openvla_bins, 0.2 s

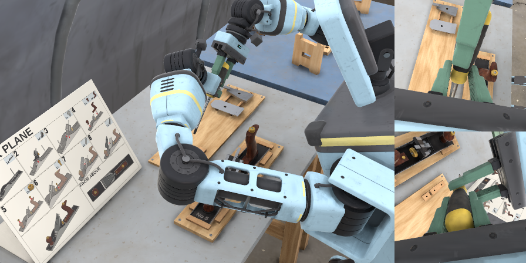R 54 -141 1374, -40 92 0, -56 -25 -79, 29. L 41 -111 1372, 37 22 90, 83 35 -43, 28. Base. Camera 1025, 0 -78 -63

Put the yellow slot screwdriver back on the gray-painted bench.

128 128 128 128 128 128 0 128 128 128 128 128 128 1 128 128 128
